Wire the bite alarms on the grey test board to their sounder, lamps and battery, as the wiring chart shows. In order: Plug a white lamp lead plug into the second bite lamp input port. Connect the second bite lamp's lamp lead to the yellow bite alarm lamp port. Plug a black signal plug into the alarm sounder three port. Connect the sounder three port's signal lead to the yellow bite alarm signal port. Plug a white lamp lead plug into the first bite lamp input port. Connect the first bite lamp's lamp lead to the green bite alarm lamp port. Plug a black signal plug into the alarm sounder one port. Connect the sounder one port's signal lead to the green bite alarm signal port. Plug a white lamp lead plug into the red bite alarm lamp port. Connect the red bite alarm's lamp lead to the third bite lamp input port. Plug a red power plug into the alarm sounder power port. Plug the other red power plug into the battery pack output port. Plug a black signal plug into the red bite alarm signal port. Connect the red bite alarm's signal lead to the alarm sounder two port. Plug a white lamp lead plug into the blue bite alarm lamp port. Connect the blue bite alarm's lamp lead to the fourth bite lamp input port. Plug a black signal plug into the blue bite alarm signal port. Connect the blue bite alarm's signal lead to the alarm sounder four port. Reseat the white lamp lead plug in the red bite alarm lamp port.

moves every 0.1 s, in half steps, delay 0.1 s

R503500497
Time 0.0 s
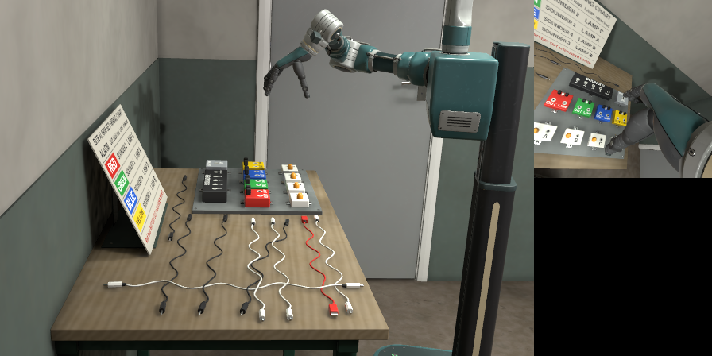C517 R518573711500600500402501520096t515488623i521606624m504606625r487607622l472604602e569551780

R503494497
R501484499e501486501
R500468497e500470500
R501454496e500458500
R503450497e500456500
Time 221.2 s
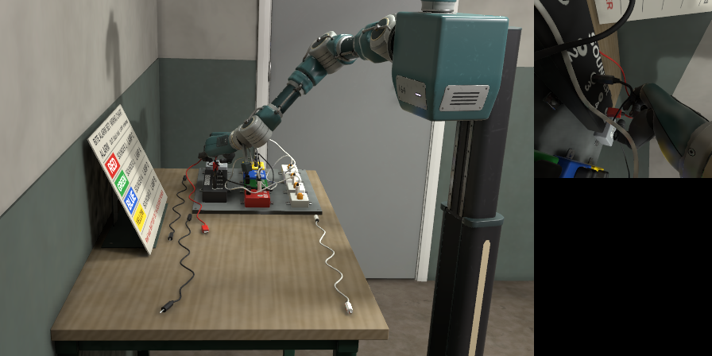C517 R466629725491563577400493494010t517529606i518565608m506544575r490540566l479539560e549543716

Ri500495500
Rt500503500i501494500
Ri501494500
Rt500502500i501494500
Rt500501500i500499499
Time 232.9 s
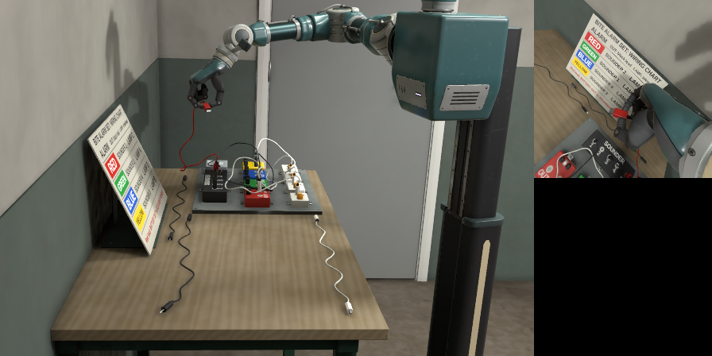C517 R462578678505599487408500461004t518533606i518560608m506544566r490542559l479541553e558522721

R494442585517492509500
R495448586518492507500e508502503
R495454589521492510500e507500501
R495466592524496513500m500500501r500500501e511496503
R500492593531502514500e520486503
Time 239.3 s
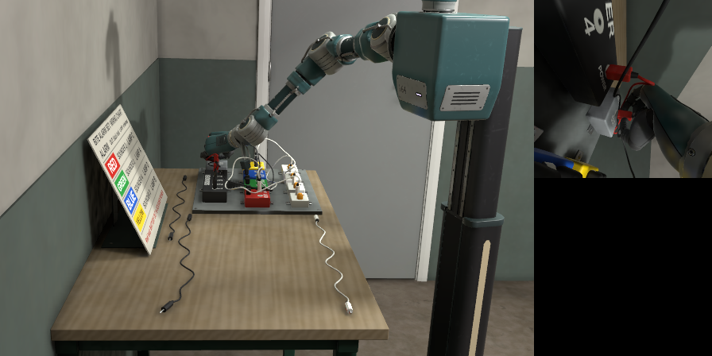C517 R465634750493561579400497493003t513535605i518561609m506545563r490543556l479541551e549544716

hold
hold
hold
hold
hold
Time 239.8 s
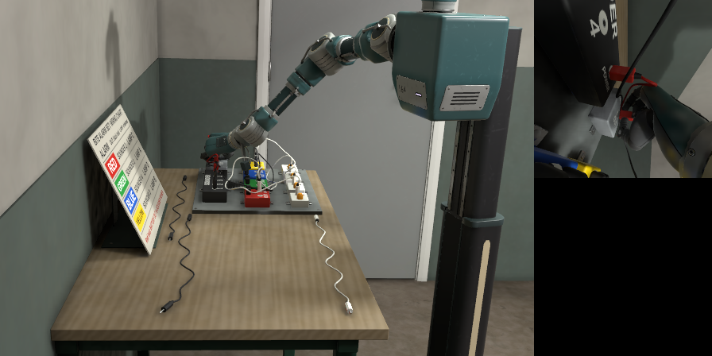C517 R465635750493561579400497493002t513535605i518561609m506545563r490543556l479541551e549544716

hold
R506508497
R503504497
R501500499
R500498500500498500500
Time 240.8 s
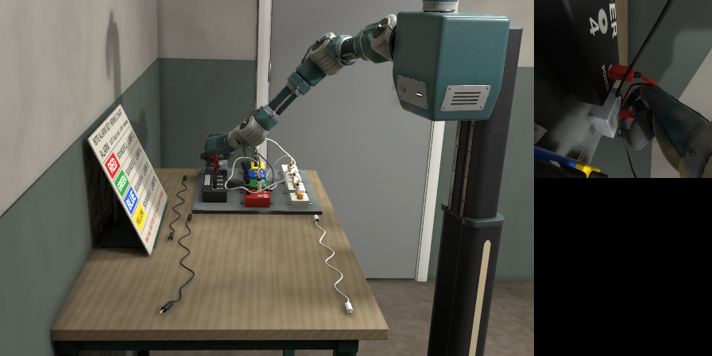C517 R465635750494561579400498495002t513535605i518561610m506545563r490543556l479541551e548544715

R503516497500492500500
R504518499
R503518497499500499500
R503518497500504497500
hold
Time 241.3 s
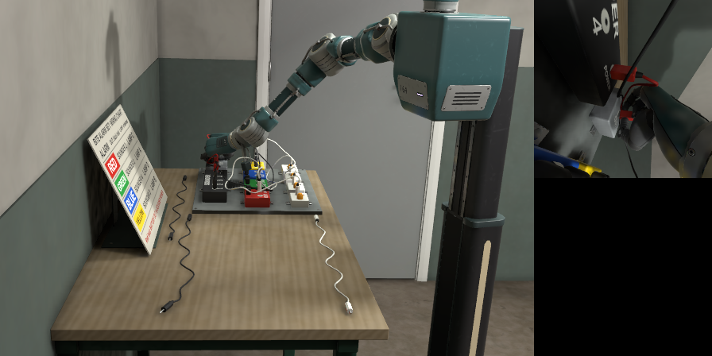C517 R465635750493561579400497493002t513535605i518561610m506545563r490543556l479541551e548545715

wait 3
R503512497t507520489i505476483m500501499l500501499
R503508497t506516492i504479487r500501499
R503504497t506514493i503481488
R504500499t506513494i503482489
R504500499t505509496i502487492m500499503r500499502l501499502
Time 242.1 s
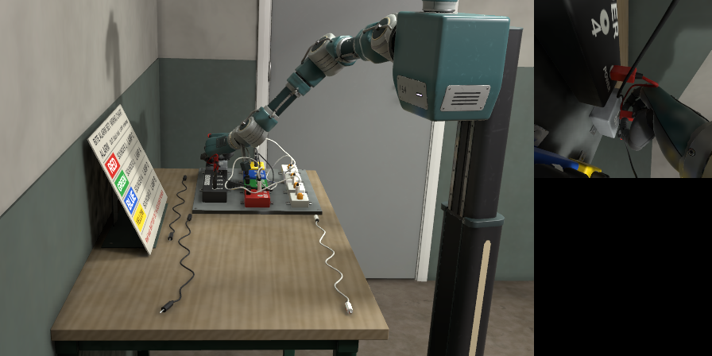C517 R465635750493561579400498493003t514535605i519561610m506546562r490543556l478542550e549544716

Rt503501500i499496496m500499506r500499504l501497504
Rt503495502i498503498m500498508r500496507l500498505
Rt503494503i499504499m500500506r500498507l501498507
Rt502494502i499504499m500501505l500499505
Rt500498500m500500504r500501503
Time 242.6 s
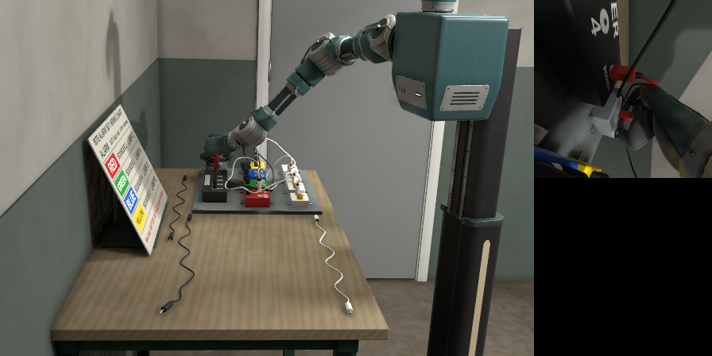C517 R465635750493561579400498493009t518530607i518564608m506544570r490540564l479539558e549544716

Rt500500499i499502500m500500504r500500502l500500501
R501496501i499500500m500500505
R501486501i500499500m500500505
R501474504i500499500
R501466507
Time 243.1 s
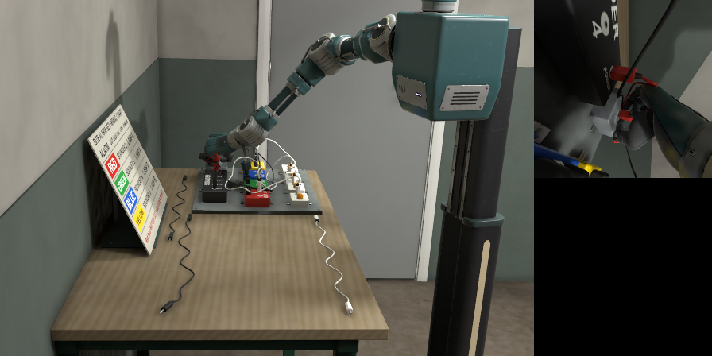C517 R465634750493561579400498493010t518529607i517565608m506544576r490540566l479539559e549542716

R501468504
R503480500m500500499
R503492497m500500498
hold
Rm500500498
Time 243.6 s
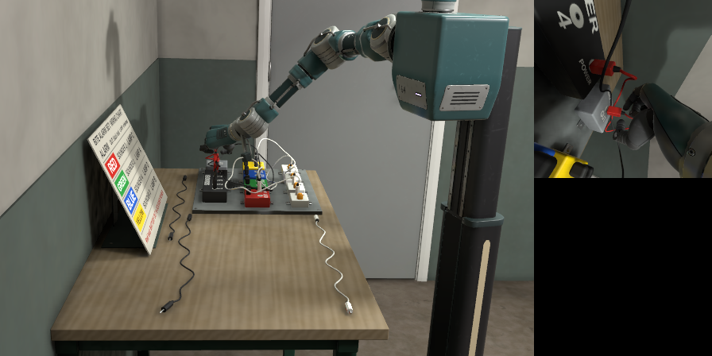C517 R465629751493561579400498493010t518529607i517565608m506544575r490540566l479539559e551539717

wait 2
R501498499
R499498499t500503500i501497500
Rt500505500i501495500
hold
R501498499i500495500
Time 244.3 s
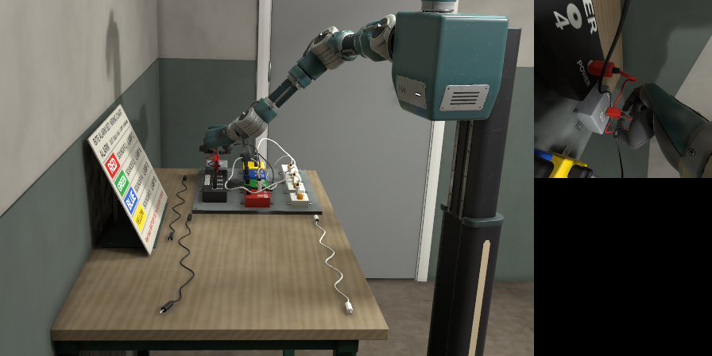C517 R464629751493561579400498493004t518533607i518561608m506544574r490540566l479539559e550539717

Ri500495500
Rt499501500i500495500
Rt500500499i500498499
Rt500504497i501496497m500500497r500500498l500501498
Rt501508495i502493495r500500497l501500497
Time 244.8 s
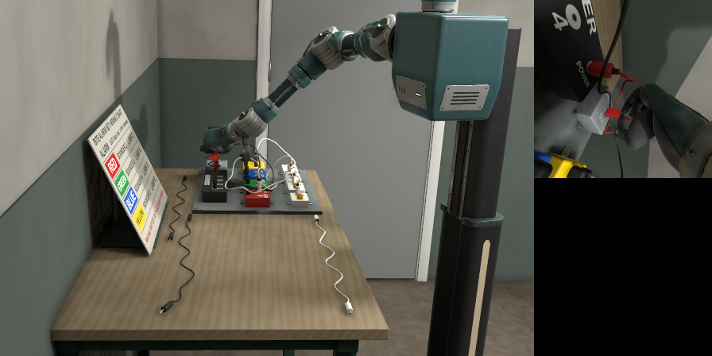C517 R464629751493561579400498493003t518533607i518558608m507544574r490540566l479539559e550540717

Ri502492495m500500497l501500497
Rt501510495i502490495m500500497r500500497l501501498
Rm500500497r500500497l500500498
Rm500500497l500500498
Rm500500497r500500497l500500498
hold
Rt501512494i502487493m500500497r500501497l500501498
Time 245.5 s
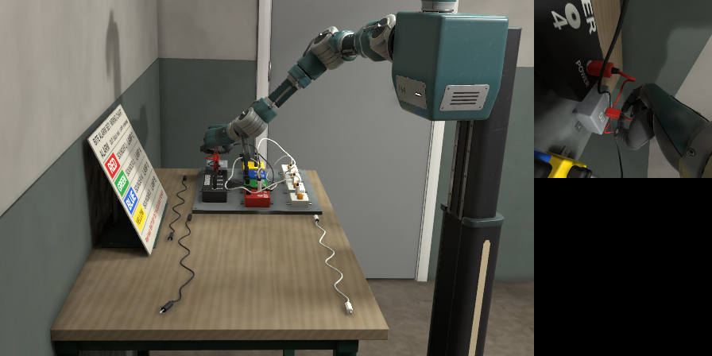C517 R464629751493561579400498493002t518534606i519559608m507544567r491540560l479540554e550540717

R506502497t502520488i503481487m500501498
R506508497t503525484i504476482m500501498
R507512496i502476481m500501498r499501499l500501499
R507512496t505525483i505475481r499501499
R506514497l500501499
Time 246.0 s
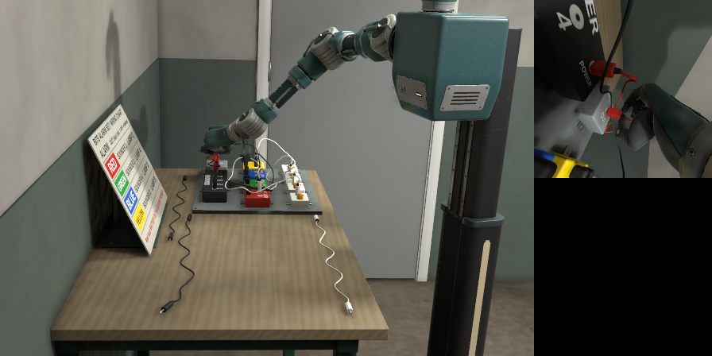C517 R465629751493561579400498493003t516534607i518559609m507545564r490541557l479541552e550540717

R504516499r500501499
R504520496
R504522496
hold
hold
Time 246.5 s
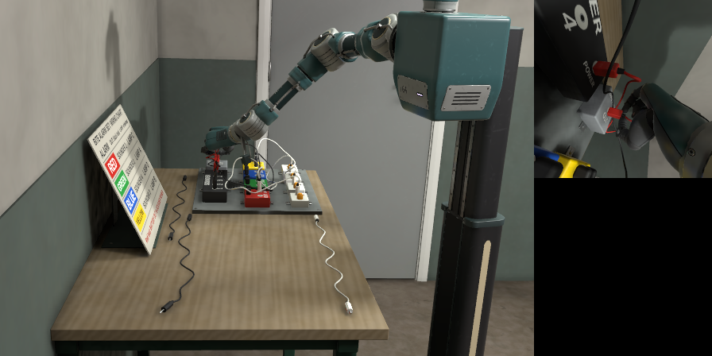C517 R465630751493561579400497493003t515534607i518559609m507545563r490542556l478542551e550541717

R503516497499498499500
R504510499
R504506499
R504502499t504520488i505480487
R504500499t501507496i501492496
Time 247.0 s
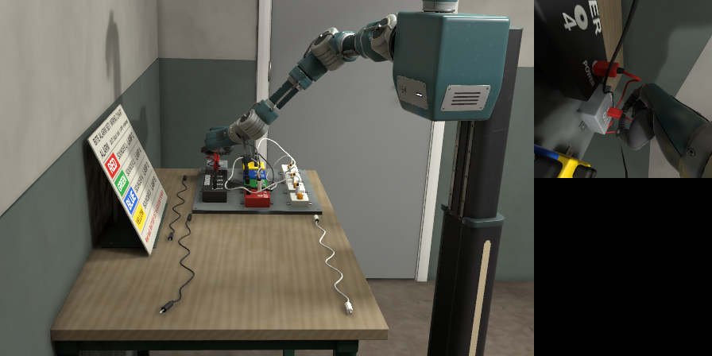C517 R465630751493561579400498493003t516534607i518559609m507545563r490542556l478542551e550540717

Rt500499500i500501500
Rt500498500
Rt500497500i500502500
Rt500497500i500503500
Rt500495500i499507500m500500502r500499501l500499501
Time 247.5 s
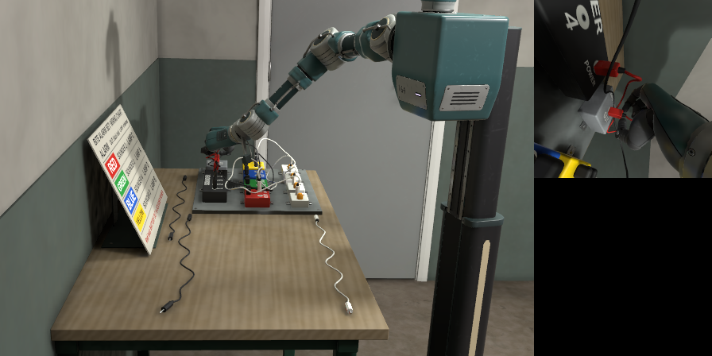C517 R465630751493561579400498493007t516531606i518562609m507545563r490542556l478542551e550540717

Rt501495500i499508499m500499505r500499504l500500503
Ri499505499m500500506l500498505
Ri500501499m500500506r500499507l500499503
R501494496i500499500m500500505l501498504
R503480492t501500500m500499505r500499505
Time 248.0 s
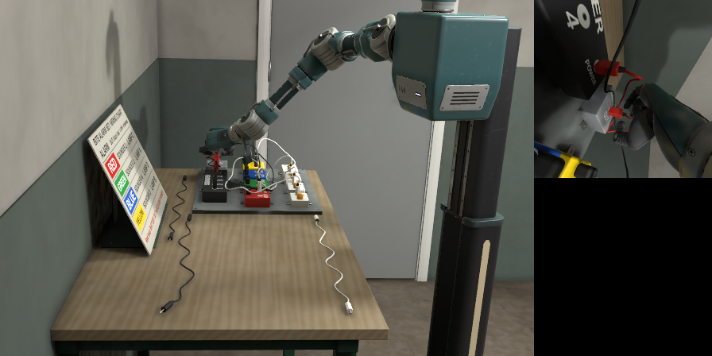C517 R465630751493561579400498493014t516527606i517568608m507544570r490541563l478540556e550540717

R503462486i500499500r500500502l501499503
R500446475494502497500
R496438459486504494500
R488448431479508496500l500500501
R479466408475510497500t500502500i500497500
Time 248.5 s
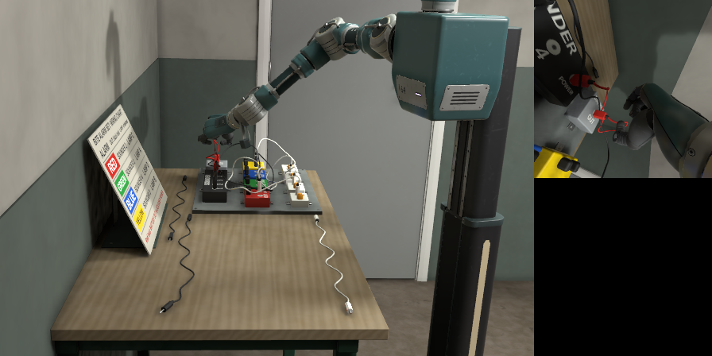C517 R464618743496567574400500495013t517527606i517567608m507543574r490540566l479539559e553533719

R475480395476508498500t500503499i500497499
R474486394477506500500t501510496i502490495m500500497r500500498l500501498
R474488394480506500500t500501500i500498500m499500500r500500501l500501500
R474488394482506501500t500506498i501494498m500500499r500500499l500500499
R476490394483506500500t499497502i499504502m500500502r500500501l500500501
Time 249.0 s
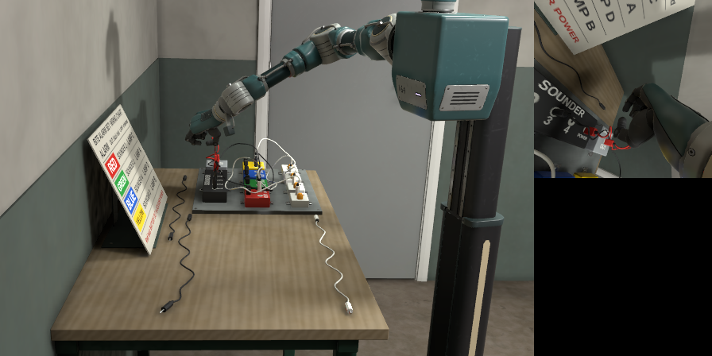C517 R456615711501582557400500503004t518533605i518561606m506543573r490540566l478539559e547538716

R476490394483506500500t500497501e458528474
R476492394483506500500t500496502i499504502e459528473
R478492392484506501500
R482494394484506501500
R483494392483504503500
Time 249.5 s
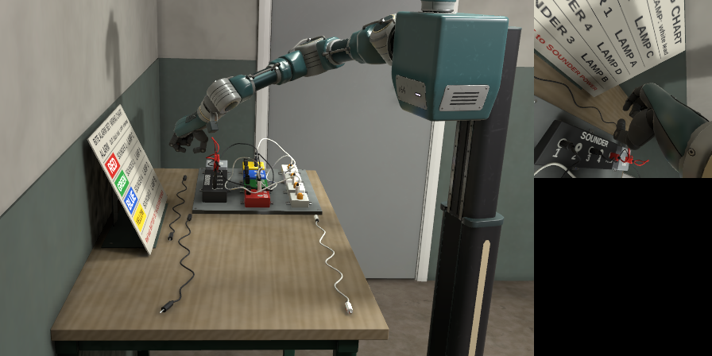C517 R449613682504590543400500508008t517530607i518564608m506543574r490540566l478539559e535547708

R486496392483504503500
R486494392483506503500
R489496392483506500500e458526452
R493496391483506500500
R498496393483506503500
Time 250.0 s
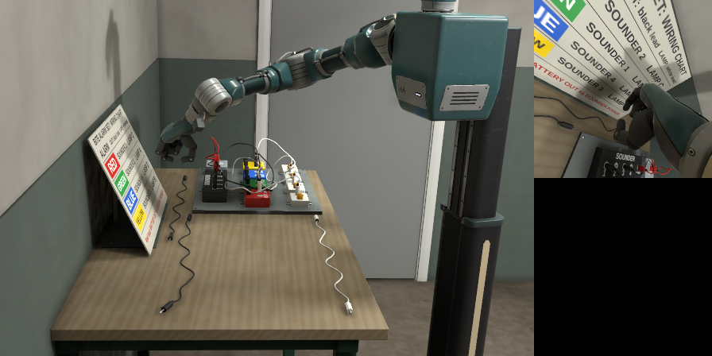C517 R445613652504596528401501514009t517530607i518564608m506543574r490540566l478539559e524556695

R503498393482506504500
R509498393482506504500
R513500391480506503500e475524449
R515502393480506503500e476524448
R517502393482506504500e479528445
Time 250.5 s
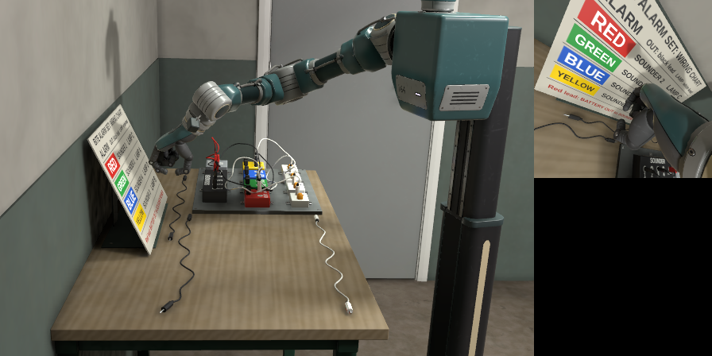C517 R446613621502599510402500519009t517530607i518564608m506543574r490540566l478539559e517564681

R520504393482506504500e483528443
R522506394482506504500
R522508394482506504500
R523506393482506504500
R524506394482506504500
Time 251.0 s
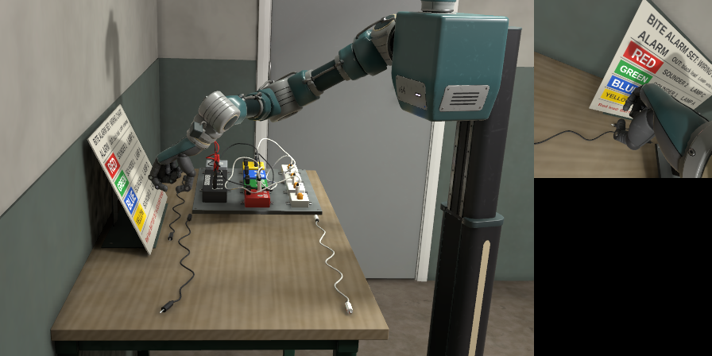C517 R450615594499600494403500525009t517530607i518564608m506543574r490540566l478539559e513570667

R526510395483506506500e496522434
R526512395483504506500
R524512394483506506500
R527516394480506506500
R527516394482506507500e512520427
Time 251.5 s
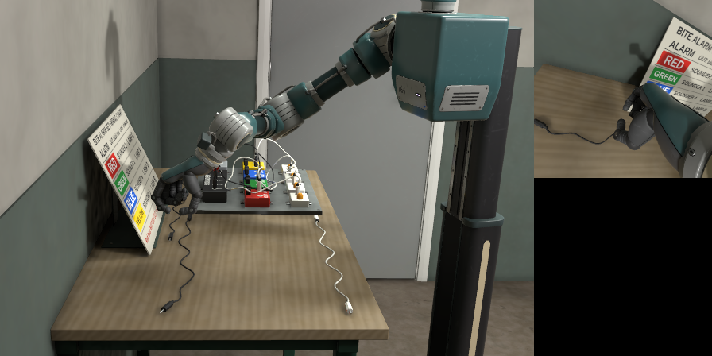C517 R456618565493597478405500530009t517530607i518564608m506543574r490540566l478539559e513577647

R527518397482506507500e513516425
R526524398482506507500e519516425
R524538405480506508500e527520428
R520550415480506508500e533522436
R516562442486506506500e531520452
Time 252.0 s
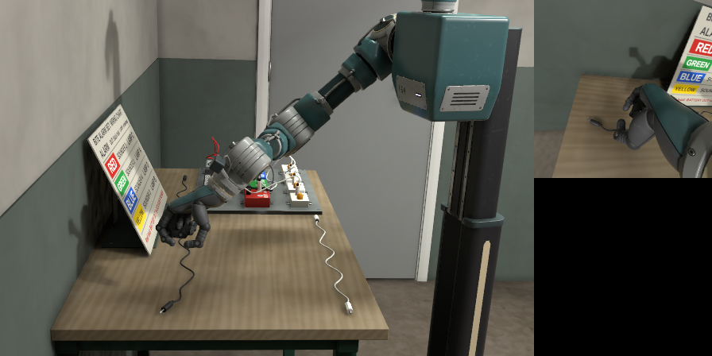C517 R461626537485591462406500535009t517530607i518564608m506543574r490540566l478539559e518583627

R509566472492504503500e526518472
R503556492494502503500e517512486
R503540497
R503520500
R503506500
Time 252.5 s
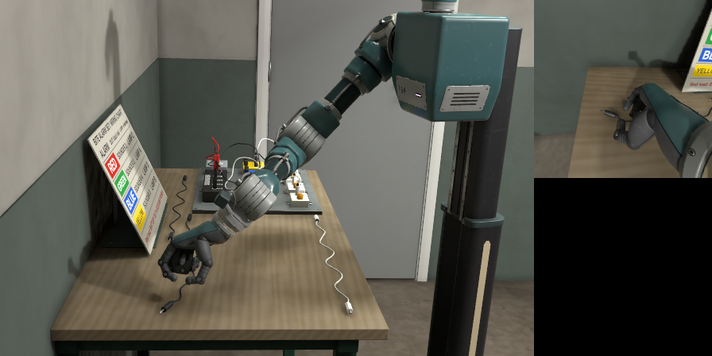C517 R463641530482588457407500538009t517530607i518564608m506543574r490540566l478539559e524587619

hold
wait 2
R492506491
R483514483500498500500e493482473
R480524477e489474463
R480530477e492472458
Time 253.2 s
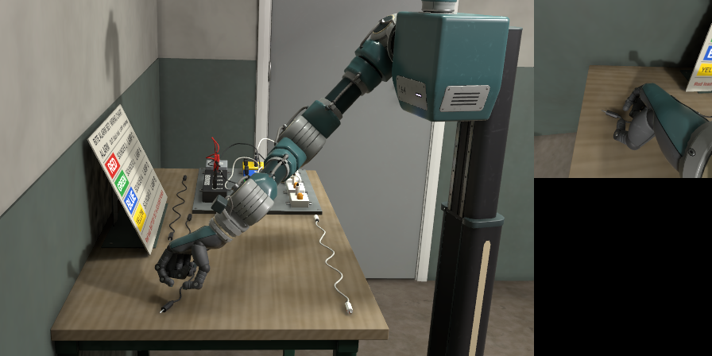C517 R460643528483588457407500537009t517530607i518564608m506543574r490540566l478539559e523584614

R487530484e494476463
R497524492e497482475
R500518497e500488483
R503514500e500492489
R501508501
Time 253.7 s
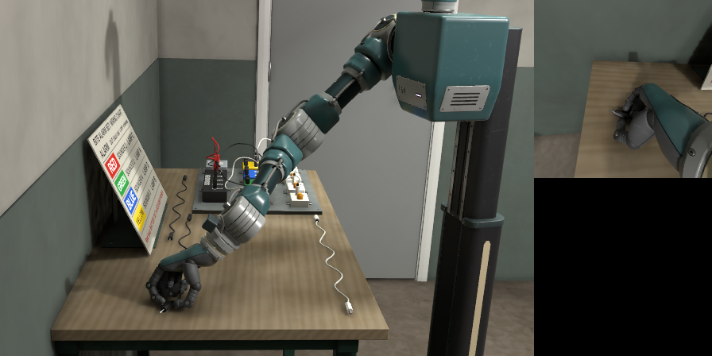C517 R457650525483588456407500537009t517530607i518564608m506543574r490540566l478539559e522580608

hold
hold
Rt500503500i500497500
Rt500505500i501495500
hold
